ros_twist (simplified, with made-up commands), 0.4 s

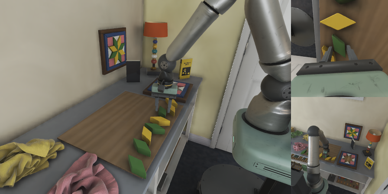R 456 79 38, 0 0 -100, 97 25 0, 46. Base. Camera 246 720 446, 38 -80 -46, -90 -44 3

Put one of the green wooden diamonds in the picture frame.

twist: {linear: {x: 0.000, y: 0.000, z: 0.000}, angular: {x: 0.00, y: 0.00, z: 0.00}}
gripper: {position: 0.031}
cmd_vel: {linear: {x: 0.000, y: 0.000}, angular: {z: 0.000}}
